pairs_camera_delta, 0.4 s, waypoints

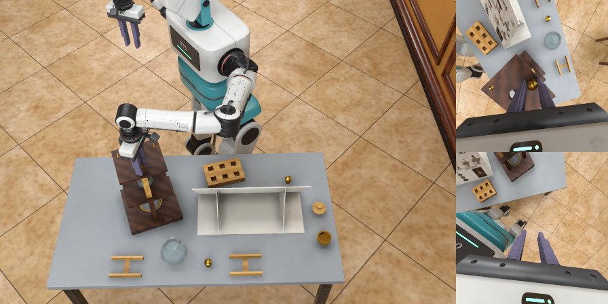R -363 -415 1795, 2 62 79, -94 -26 23, 32. L -297 54 1615, 2 63 78, -25 76 -60, 27. Base. Camera 1655, -2 -62 -79

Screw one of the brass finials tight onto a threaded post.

L: position x=+1 y=+2 z=+3 rotation rx=+0.0 ry=+1.2 rz=+1.6 grip=-27 | base forward=+0 left=+0 turn_left=+0.0
